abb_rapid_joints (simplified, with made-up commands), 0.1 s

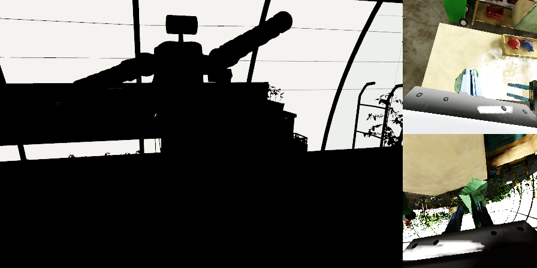R joints 60 55 -69 107 114 -42 -49, 767 -134 1026, 15 86 -50, -98 19 2, 33. L joints 123 33 -125 119 63 -57 -89, 789 74 1174, 64 -6 -77, -9 -100 0, 2. Torso joints 755. Base. Camera 2051 -315 1282, -95 22 -23, 22 97 1
T_ROB_R: MoveAbsJ [59.9,54.8,-69.5,107.1,113.9,-41.9,-48.6], v10, fine, tool0;
T_ROB_R: g_MoveTo 33.2;
T_ROB_L: MoveAbsJ [123.1,33.3,-125.0,118.8,62.7,-56.9,-88.9], v10, fine, tool0;
T_ROB_L: g_MoveTo 1.9;
Set_torso [754.7];
Set_base [0.0,0.0,0.0];

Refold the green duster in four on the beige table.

T_ROB_R: MoveAbsJ [59.0,51.0,-67.2,102.9,121.3,-47.9,-58.0], v200, fine, tool0;
T_ROB_L: MoveAbsJ [123.1,33.3,-125.0,118.9,62.6,-56.9,-88.9], v20, fine, tool0;
T_ROB_L: g_MoveTo 0.1;
